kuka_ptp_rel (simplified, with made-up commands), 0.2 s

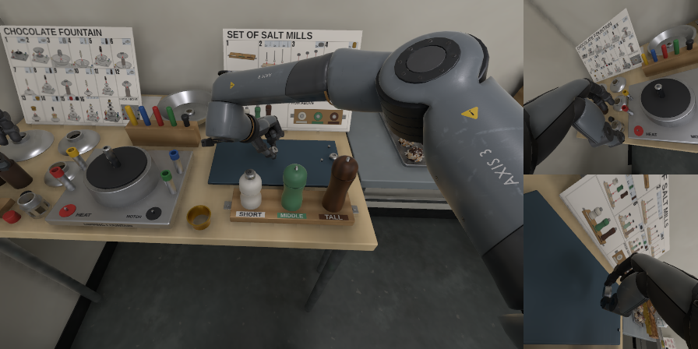R joints 102 19 -106 63 -114 84 -103, 636 -34 927, -2 -49 -87, 96 -26 13, 10, tips 17 27 123, 25 62 125, 6 45 64, -14 43 56. L joints 55 134 -57 117 -82 53 -141, 443 445 1106, 0 1 -100, -89 -46 0, 56, tips 17 -10 124, 27 -83 125, 6 -83 124, -13 -40 66. Torso joints 643. Base. Head 0 49. Camera 128 0 1396, 66 0 -75, 0 -100 0

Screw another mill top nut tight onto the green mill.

R: PTP_REL {A1 -0.17, A2 -5.61, A3 -2.30, A4 -5.10, A5 -0.72, A6 4.47, A7 -4.02}
R: GRIP(0.0)
L: GRIP(55.8)
